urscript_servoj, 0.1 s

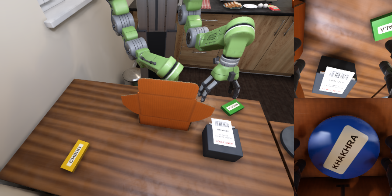R joints -32 16 39 55 124 142 73, 510 67 30, 0 0 -100, 12 99 0, 122, tips 19 -70 147, 18 69 147, -18 69 147, -18 -69 147. L joints 12 -23 83 65 113 156 20, 481 283 129, 15 3 -99, -16 99 0, 120, tips 19 68 146, 18 -68 147, -18 -68 147, -18 68 147. Torso joints 695. Base. Camera 905 32 597, -64 -8 -76, -8 100 -4
servoj([-0.5528, 0.2708, 0.6867, 0.9628, 2.1729, 2.4792, 1.2719]) # right
rq_move(8) # right
set_thumb([0.019, -0.070, 0.147]) # right
set_index([0.018, 0.069, 0.147]) # right
set_middle([-0.018, 0.069, 0.147]) # right
set_ring([-0.018, -0.069, 0.147]) # right
servoj([0.2121, -0.4028, 1.4525, 1.1301, 1.9746, 2.7279, 0.3539]) # left
rq_move(12) # left
set_thumb([0.019, 0.068, 0.146]) # left
set_index([0.018, -0.068, 0.147]) # left
set_middle([-0.018, -0.068, 0.147]) # left
set_ring([-0.018, 0.068, 0.147]) # left
set_torso([0.695])
set_base([0.000, 0.000, 0.0000])

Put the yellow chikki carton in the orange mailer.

servoj([-0.5527, 0.2588, 0.8500, 0.8859, 2.0377, 2.6465, 1.1377]) # right
rq_move(6) # right
set_index([0.018, 0.070, 0.147]) # right
set_middle([-0.018, 0.069, 0.146]) # right
set_ring([-0.018, -0.068, 0.146]) # right
servoj([0.2123, -0.4037, 1.4529, 1.1309, 1.9746, 2.7280, 0.3538]) # left
set_thumb([0.019, 0.068, 0.147]) # left
set_middle([-0.018, -0.069, 0.147]) # left
set_base([0.000, 0.000, -0.0003])
